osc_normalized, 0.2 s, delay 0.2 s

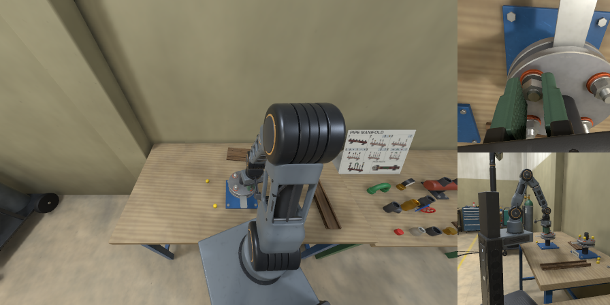R 321 -91 974, 0 1 -100, 12 99 1, 19. Base. Head -21 48. Camera 14 138 1610, 63 -24 -74, -36 -93 0

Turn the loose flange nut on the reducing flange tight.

[-0.002, -0.005, -0.010, 0.000, 0.000, 0.393, 0.29, 0.000, 0.000, 0.000, 0.000, 0.000]
